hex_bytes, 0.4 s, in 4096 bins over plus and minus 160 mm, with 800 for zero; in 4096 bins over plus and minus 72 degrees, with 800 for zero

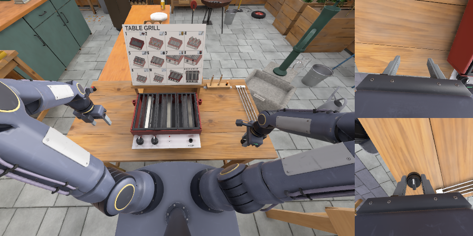R 354 621 243, 1 100 0, 27 0 96, 35. L -385 553 315, 0 100 0, 100 0 2, 68. Base. Camera 1504, 0 85 53, 100 0 0

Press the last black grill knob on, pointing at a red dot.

CE366B6E57F6809A4FFF98007FB802800800800624800800800
